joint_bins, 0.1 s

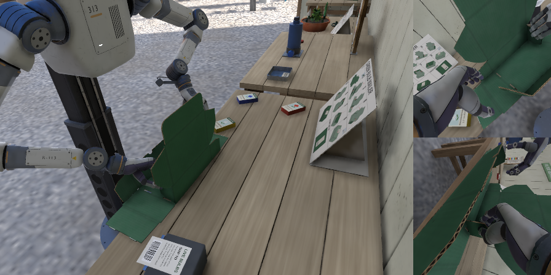R joints -25 47 -33 116 -16 -13 -20, 348 -184 50, 73 -13 -67, 18 98 2, 0, tips 16 47 120, 21 58 125, 4 58 124, -13 57 122, -28 57 109. L joints 33 61 -94 132 -13 -51 85, 319 131 103, 5 -17 -98, -92 37 -11, 80, tips 15 1 124, 21 -94 125, 4 -94 125, -12 -95 122, -28 -95 107. Torso joints 828. Base. Camera 793 -682 688, -38 72 -58, 91 41 -7

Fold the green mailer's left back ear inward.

128 128 128 128 128 128 128 0 128 128 128 128 128 128 128 128 128 128 128 128 128 128 128 123 132 132 127 122 128 141 212 128 128 128 128 128 128 128 128 128 128 128 128 128 128 128 128 128 128 128
